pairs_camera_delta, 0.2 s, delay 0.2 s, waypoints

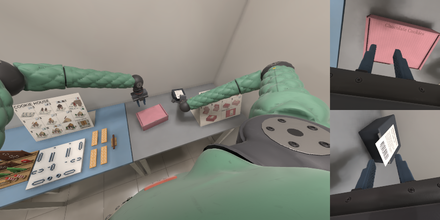R 145 -104 1004, -2 -37 93, -1 -93 -37, 39. L -182 -46 857, 0 63 77, 88 -36 30, 35. Base. Head -29 50. Camera 828, 0 -63 -77

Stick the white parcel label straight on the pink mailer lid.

R: position x=+0 y=+4 z=+36 rotation rx=+6.9 ry=+0.0 rz=+0.0 grip=-11 | L: position x=+0 y=+0 z=-1 rotation rx=-0.1 ry=+0.1 rz=+0.1 | base forward=+0 left=+0 turn_left=-0.1
